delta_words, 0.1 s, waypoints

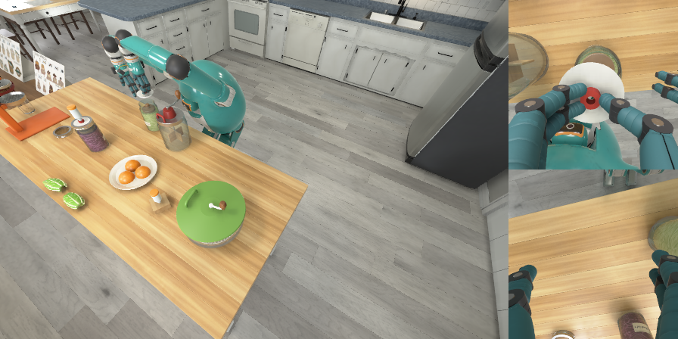R -690 681 1142, -1 100 0, 75 0 -66, 126, tips 0 -75 146, 12 74 147, -12 74 147. L -544 608 1017, 0 100 -1, -75 0 66, 14, tips 0 15 145, 12 -15 147, -12 -16 146. Base. Camera 854, 4 77 64, 100 -5 0

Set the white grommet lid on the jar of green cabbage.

R right 0 tipaway 0 L down 21 away 9 tipaway 0 close 14t500493498i500506498m500506498 B500500500
